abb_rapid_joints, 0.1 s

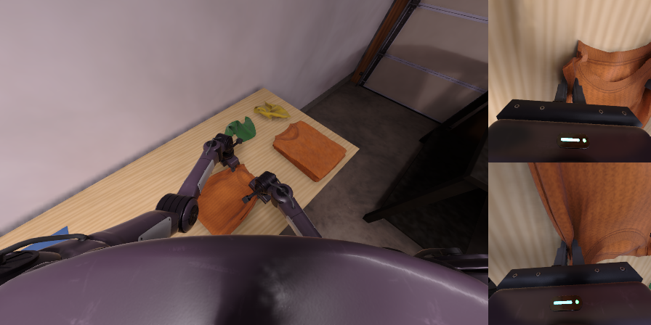R joints -5 6 -25 92 -15 -76 -91, 405 -67 820, 13 7 -99, 74 66 14, 8. L joints 30 -8 -7 44 -18 -78 -21, 552 64 820, -8 -12 -99, -75 -65 14, 9. Torso joints 881. Base. Head 0 58. Camera 123 0 1577, 53 0 -85, 0 -100 0
T_ROB_R: MoveAbsJ [-4.9,6.2,-25.1,91.8,-15.2,-75.5,-90.8], vmax, fine, tool0;
T_ROB_R: g_MoveTo 8.3;
T_ROB_L: MoveAbsJ [30.2,-8.5,-6.9,44.4,-17.6,-78.0,-21.3], vmax, fine, tool0;
T_ROB_L: g_MoveTo 9.2;
Set_torso [880.9];
Set_base [0.0,0.0,0.0];
Set_head [0.0,58.1];

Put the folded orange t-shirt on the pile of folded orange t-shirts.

T_ROB_R: MoveAbsJ [-4.6,6.1,-25.3,91.1,-15.3,-75.3,-90.9], vmax, fine, tool0;
T_ROB_R: g_MoveTo 4.6;
T_ROB_L: MoveAbsJ [29.9,-8.7,-7.1,44.7,-17.5,-78.1,-21.0], vmax, fine, tool0;
T_ROB_L: g_MoveTo 4.6;
Set_base [0.0,-0.1,0.0];
